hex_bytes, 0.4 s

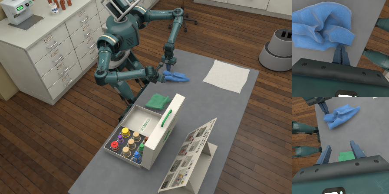R 8 1202 1246, 30 81 50, 86 0 -51, 61. L 80 1321 1475, -4 99 -9, -87 1 50, 2. Base. Camera 1343, -6 74 67, 100 8 0

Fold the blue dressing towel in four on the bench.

80080080080080080072C77B7BC5D27F08C77F9FB2800800800
